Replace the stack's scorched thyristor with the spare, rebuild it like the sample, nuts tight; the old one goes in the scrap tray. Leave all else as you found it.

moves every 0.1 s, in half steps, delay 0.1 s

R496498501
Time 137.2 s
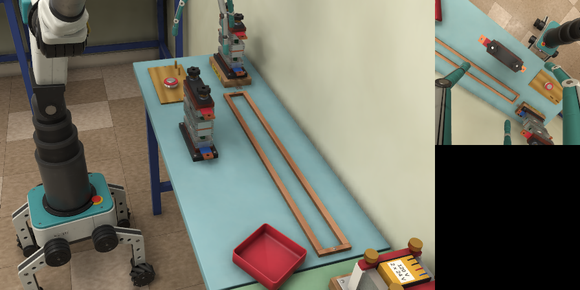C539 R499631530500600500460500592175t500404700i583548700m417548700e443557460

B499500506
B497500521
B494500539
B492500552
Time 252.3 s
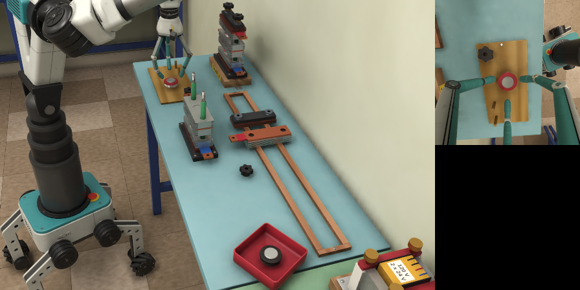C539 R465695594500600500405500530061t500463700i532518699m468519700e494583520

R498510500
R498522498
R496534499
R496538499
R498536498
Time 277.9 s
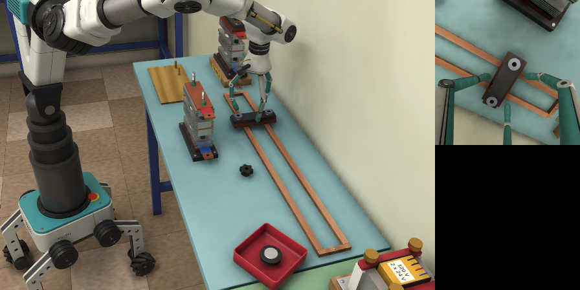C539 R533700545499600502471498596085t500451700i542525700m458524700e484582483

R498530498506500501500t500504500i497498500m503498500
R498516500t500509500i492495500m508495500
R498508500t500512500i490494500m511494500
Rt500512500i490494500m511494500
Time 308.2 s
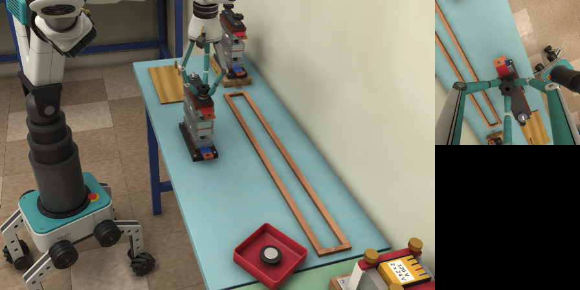C539 R495657504500600500434500575030t500478699i519511699m481511699e428569446

R496496501500660500500e502500502
R496496501500634500500t500507498i491495497m509494497e500498502
R496496501500588500500t500501500i501500500m501500500
R496496501500516500500t500499500m499500500
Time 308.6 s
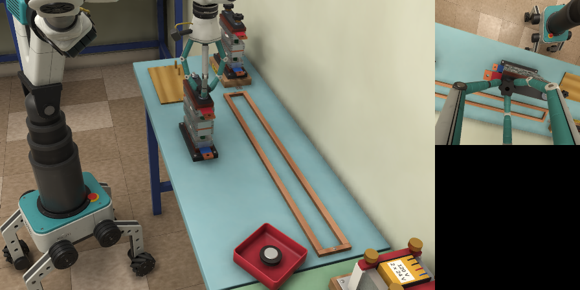C539 R495657504500600500510500599031t500478699i519511699m481511700e428568446

R496496502500442500500t500498500i501501500m499500500
R498498500500384500500t500498500i501501500m499500500
R498498500500356500500t500498500i502502500m499501500
R498498500500344500500t500495500i504503500m495503499
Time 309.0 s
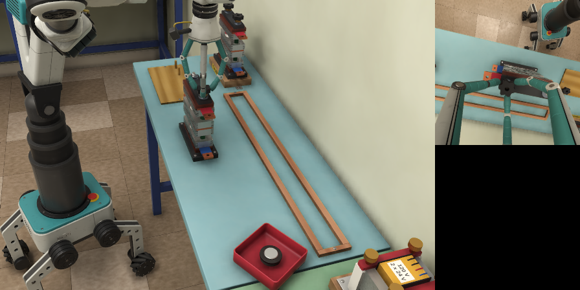C539 R495657504500600500480500598036t500475699i521512699m478512700e431576442

R498498502500342500500t500496500i504502500e538586463
R498498502500340500500m497502500
R498498502500340500500
R496498501500340498500
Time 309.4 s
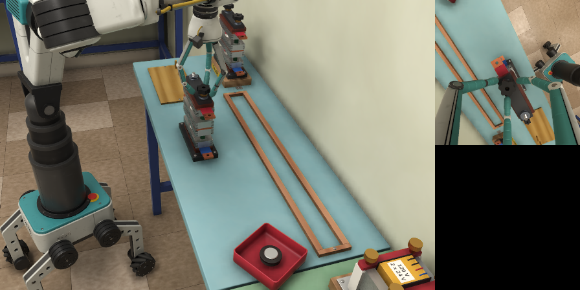C539 R495657504500600501412499547046t500471699i525514699m474515699e437589437

R496496501500340498500
R496496501500340498500
R498496502500340500500
R498498502500340500500e525552493
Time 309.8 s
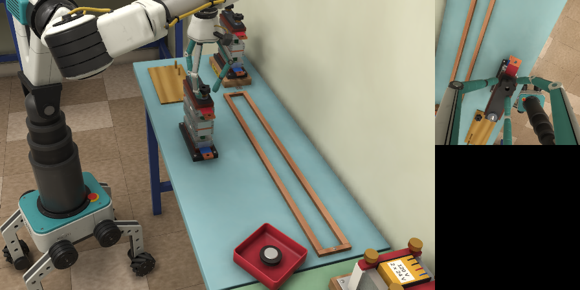C539 R495657504500600500408500460046t500471699i525514699m474515700e441598435

R496498501500340500500
R496498501500340500500e512530497
R496498501500340498500e504514499
R496496502500340498500e502506502
